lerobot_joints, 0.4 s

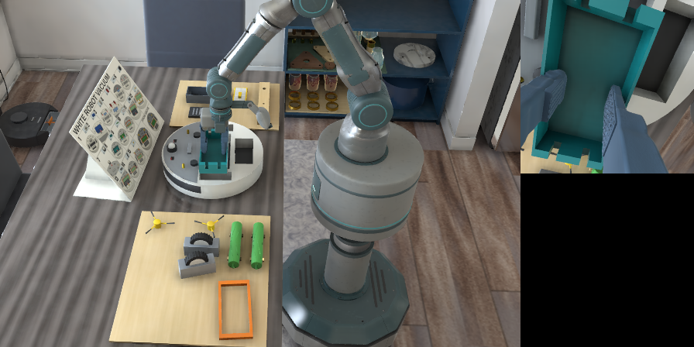R joints -2 25 121 0 35 -89, 463 18 881, 0 0 -100, -100 -2 0, 46. Torso joints 129. Base. Camera 338 1475 2103, 0 -74 -67, -100 -2 2
{"j1.pos": -2.2, "j2.pos": 24.8, "j3.pos": 120.8, "j4.pos": 0.3, "j5.pos": 35.4, "j6.pos": -89.4, "grip.pos": 51, "t1.pos": 128.8, "forward.pos": 0.0, "left.pos": 0.0, "turn_left.pos": 0.0}

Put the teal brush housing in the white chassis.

{"j1.pos": 5.0, "j2.pos": 27.0, "j3.pos": 121.3, "j4.pos": -0.7, "j5.pos": 32.7, "j6.pos": -95.8, "grip.pos": 55, "t1.pos": 128.8, "forward.pos": 0.0, "left.pos": 0.0, "turn_left.pos": 0.0}
